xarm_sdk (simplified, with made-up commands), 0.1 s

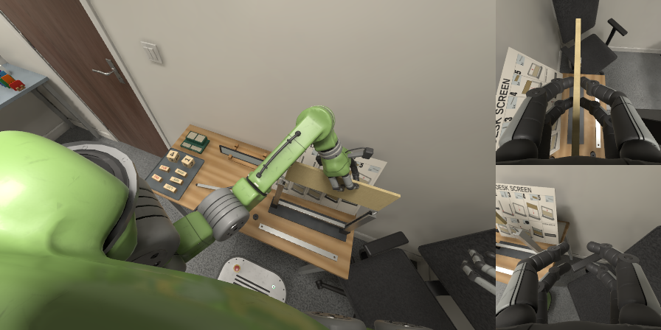R 388 -519 1102, 74 20 -64, 26 -97 -1, 25, tips 19 -21 146, 18 21 146, -18 20 147, -18 -21 146. L 458 -155 1141, 0 -64 -77, -100 -2 2, 2, tips 19 7 147, 18 -11 146, -18 -11 146, -18 8 146. Base. Camera 97 26 1662, 49 21 -85, 40 -92 0
right.set_servo_cartesian([387.9, -519.4, 1101.8, -179.5, -50.1, 14.6])
right.set_gripper_position(172)
right.move_thumb(18.5, -20.5, 146.3)
right.move_index(18.4, 20.9, 146.4)
right.move_middle(-18.4, 20.3, 146.5)
right.move_ring(-18.4, -20.6, 146.1)
left.set_servo_cartesian([457.7, -155.1, 1141.5, 178.8, -40.0, -88.0])
left.set_gripper_position(15)
left.move_thumb(18.8, 6.8, 146.5)
left.move_index(18.4, -11.4, 146.3)
left.move_middle(-18.4, -10.6, 146.2)
left.move_ring(-18.4, 7.8, 145.6)
base.move(0.0, 0.0, 0.0)

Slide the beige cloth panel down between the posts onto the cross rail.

right.set_servo_cartesian([387.1, -519.6, 1101.9, -179.4, -50.2, 14.6])
right.set_gripper_position(173)
right.move_thumb(18.5, -19.9, 146.3)
right.move_index(18.4, 20.3, 146.7)
right.move_middle(-18.4, 20.2, 146.6)
right.move_ring(-18.4, -20.2, 146.0)
left.set_servo_cartesian([456.9, -154.9, 1129.8, 178.7, -40.0, -88.1])
left.set_gripper_position(0)
left.move_thumb(18.8, -18.2, 132.3)
left.move_index(18.4, 25.1, 123.1)
left.move_middle(-18.4, 25.1, 123.2)
left.move_ring(-18.4, -24.3, 124.7)
